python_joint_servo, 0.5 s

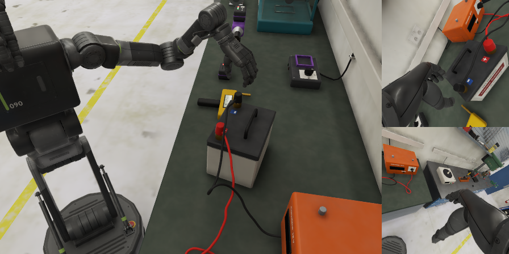R joints 138 6 -72 70 -86 112 -114, 368 26 1481, 0 0 -100, 100 0 0, 96, tips 15 -12 123, 21 106 124, 4 106 125, -13 107 122, -28 104 102. L joints -6 67 53 102 59 -99 -4, 316 628 1169, -2 16 -99, -97 -24 -2, 56, tips 15 -11 124, 21 -82 125, 4 -82 125, -13 -83 121, -27 -85 109. Torso joints 378. Camera 960 50 1731, -63 38 -68, 53 85 -1
right.servo_j([2.404, 0.113, -1.249, 1.221, -1.503, 1.950, -1.987])
right.gripper.move(0.096)
right.move_thumb(0.015, -0.012, 0.123)
right.move_index(0.021, 0.106, 0.124)
right.move_middle(0.004, 0.106, 0.125)
right.move_ring(-0.013, 0.107, 0.122)
right.move_little(-0.028, 0.104, 0.102)
left.servo_j([-0.107, 1.167, 0.932, 1.784, 1.037, -1.730, -0.068])
left.gripper.move(0.056)
left.move_thumb(0.015, -0.011, 0.124)
left.move_index(0.021, -0.082, 0.125)
left.move_middle(0.004, -0.082, 0.125)
left.move_ring(-0.013, -0.083, 0.121)
left.move_little(-0.027, -0.085, 0.109)
torso.move(0.378)

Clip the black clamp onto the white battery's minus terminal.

right.servo_j([2.404, 0.112, -1.250, 1.220, -1.503, 1.950, -1.987])
left.servo_j([-0.064, 1.241, 1.004, 1.780, 1.092, -1.854, -0.059])
